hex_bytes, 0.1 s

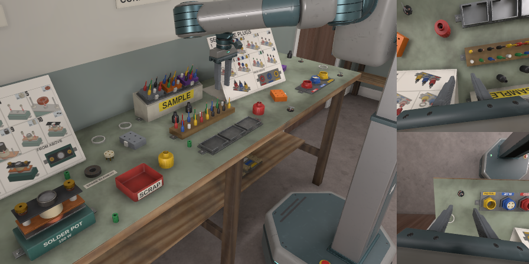R 740 525 1699, 0 100 0, -78 0 -63, 62. L 106 558 1326, 0 100 0, -70 0 -72, 50. Base. Camera 651, 0 52 86, 100 0 0

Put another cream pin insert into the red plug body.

80080080080080080083C7B992980C8008008009CB800800800
